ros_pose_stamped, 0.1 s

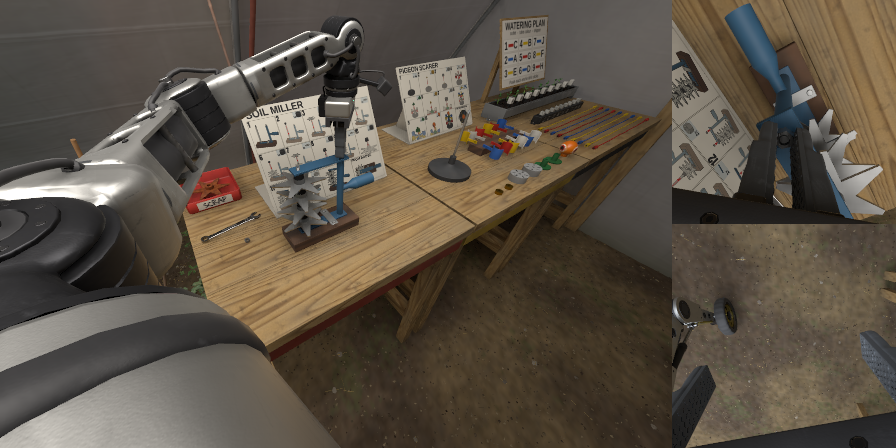R 160 -553 1091, 0 0 -100, 0 -100 0, 110. L 511 418 1024, 0 0 -100, -83 -56 0, 12. Base. Head 42 43. Camera 101 56 1298, 54 50 -68, 68 -74 0
right_pose: {position: {x: 0.1602, y: -0.5532, z: 1.0907}, orientation: {x: 1.000, y: 0.000, z: 0.000, w: 0.000}}
right_gripper: {position: 0.1100}
left_pose: {position: {x: 0.5111, y: 0.4176, z: 1.0243}, orientation: {x: 0.882, y: -0.471, z: 0.000, w: 0.000}}
left_gripper: {position: 0.0122}
base: {forward: 0.0000, left: 0.0000, turn_left: 0.000}
head: {pan: 0.742, tilt: 0.748}

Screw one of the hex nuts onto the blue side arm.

left_pose: {position: {x: 0.5110, y: 0.4175, z: 1.0245}, orientation: {x: 0.739, y: -0.674, z: 0.000, w: 0.000}}
left_gripper: {position: 0.0002}
head: {pan: 0.740, tilt: 0.748}
